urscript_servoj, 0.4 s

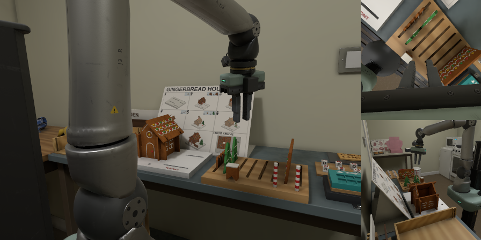R joints 8 -4 -13 111 6 65 -73, 417 -122 190, 16 5 -99, 76 -65 9, 20. Torso joints 400. Base. Camera -213 -270 299, 87 47 -18, 47 -88 -4
servoj([0.1311, -0.0678, -0.2286, 1.9385, 0.0960, 1.1423, -1.2659])
rq_move(209)
set_torso([0.400])
set_base([0.000, 0.000, 0.0000])

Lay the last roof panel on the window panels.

servoj([0.2133, -0.0806, -0.3243, 2.0059, 0.2281, 1.0292, -1.2368])
